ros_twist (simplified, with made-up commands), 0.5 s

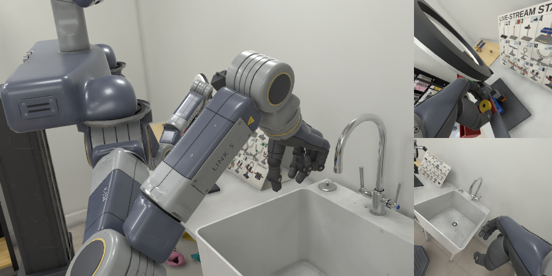R 348 -331 494, -7 16 -98, 91 42 0, 35, tips 15 22 124, 23 71 126, 7 72 126, -10 41 66, -21 39 60. L 413 587 243, -5 -1 -100, 2 -100 1, 22, tips 17 -29 124, 23 -66 125, 6 -66 125, -10 -40 63, -21 -39 57. Base. Camera 61 -929 828, 23 91 -36, 96 -27 -8

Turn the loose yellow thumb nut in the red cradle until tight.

right_twist: {linear: {x: -0.001, y: 0.000, z: 0.000}, angular: {x: 0.00, y: 0.00, z: 0.00}}
right_gripper: {position: 0.035}
right_thumb: {thumb_x: 0.000, thumb_y: 0.000, thumb_z: 0.000}
right_index: {index_x: 0.000, index_y: 0.000, index_z: 0.000}
right_middle: {middle_x: 0.000, middle_y: 0.000, middle_z: 0.000}
right_ring: {ring_x: 0.000, ring_y: 0.000, ring_z: 0.000}
right_little: {little_x: 0.000, little_y: 0.000, little_z: 0.000}
left_twist: {linear: {x: -0.001, y: -0.001, z: 0.000}, angular: {x: 0.01, y: 0.00, z: -2.03}}
left_gripper: {position: 0.021}
left_thumb: {thumb_x: 0.001, thumb_y: 0.025, thumb_z: 0.005}
left_index: {index_x: 0.000, index_y: -0.012, index_z: 0.002}
left_middle: {middle_x: 0.000, middle_y: -0.015, middle_z: 0.004}
left_ring: {ring_x: 0.000, ring_y: 0.000, ring_z: 0.001}
left_little: {little_x: 0.000, little_y: 0.002, little_z: 0.001}
cmd_vel: {linear: {x: 0.000, y: 0.000}, angular: {z: 0.000}}
